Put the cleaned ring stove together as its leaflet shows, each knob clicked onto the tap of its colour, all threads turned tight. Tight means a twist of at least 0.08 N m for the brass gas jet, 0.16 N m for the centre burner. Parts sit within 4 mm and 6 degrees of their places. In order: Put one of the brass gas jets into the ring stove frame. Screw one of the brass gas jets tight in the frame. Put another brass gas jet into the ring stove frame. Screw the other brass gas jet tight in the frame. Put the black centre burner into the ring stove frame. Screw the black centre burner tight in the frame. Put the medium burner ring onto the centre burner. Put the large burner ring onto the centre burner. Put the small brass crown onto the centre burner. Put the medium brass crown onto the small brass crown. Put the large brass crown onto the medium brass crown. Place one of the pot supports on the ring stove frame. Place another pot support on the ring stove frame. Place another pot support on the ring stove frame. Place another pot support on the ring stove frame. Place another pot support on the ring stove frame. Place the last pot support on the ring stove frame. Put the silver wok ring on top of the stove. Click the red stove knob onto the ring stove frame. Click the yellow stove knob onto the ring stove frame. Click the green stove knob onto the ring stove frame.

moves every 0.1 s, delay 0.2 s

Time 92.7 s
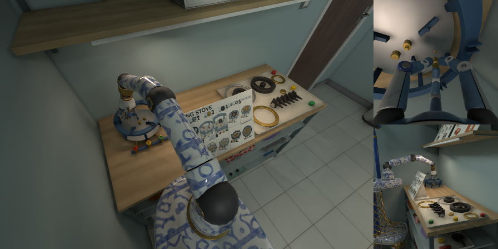C552 R411677405473596500404473507014t500485646i513507646m487508647e480594346

R499508500t500507497i490496495m509494495
R500503500t500505497i492497496m507495496
hold
hold
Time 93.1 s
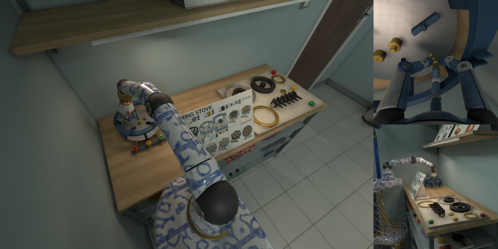C552 R409682405471596500404471502014t500485646i513507646m487508647e479598347

Rt500506498
hold
hold
R502500500
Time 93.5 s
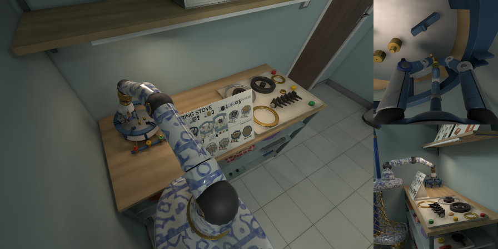C552 R409682405471596500404471502014t500485646i513507646m487508647e479597347

R503501500
R503502500501500501500
R501503500
R500504500500500500500
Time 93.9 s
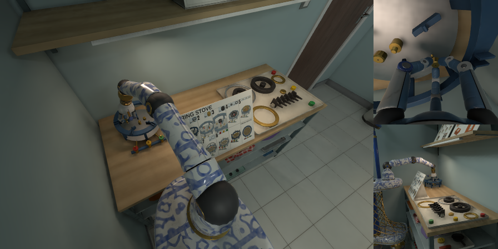C552 R410683405471596501404471502014t500485646i513507646m487508647e479596347

R500505500
R500505500
R501504500
R500505500
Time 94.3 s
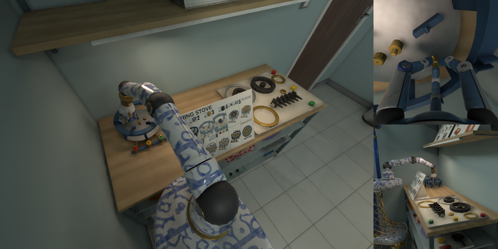C552 R410684405471596501404471502014t500485646i513507646m487508647e479598347

R500500500
Rt500506497i492495496m509495495
hold
hold
